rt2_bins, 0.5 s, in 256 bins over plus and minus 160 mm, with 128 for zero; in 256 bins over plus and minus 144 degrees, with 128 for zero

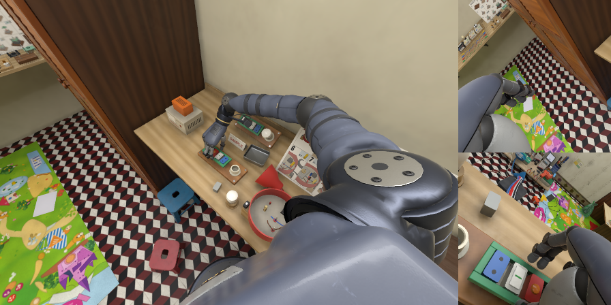R 522 -279 59, 0 1 -100, -20 98 1, 48, tips 15 17 125, 24 79 125, 6 79 125, -10 40 66, -21 39 59. L 472 185 515, 0 0 -100, -100 0 0, 96, tips 15 12 123, 21 -106 124, 4 -106 125, -13 -107 122, -28 -104 102. Base. Head -36 54. Camera 109 -44 696, 48 -35 -81, -59 -81 0

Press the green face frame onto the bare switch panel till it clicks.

0 128 128 122 128 128 128 156 128 132 128 128 124 128 128 124 128 128 128 128 128 128 128 128 128 128 128 128 128 0 128 128 128 128 128 128 128 128 128 128 128 128 128 128 128 128 128 128 128 128
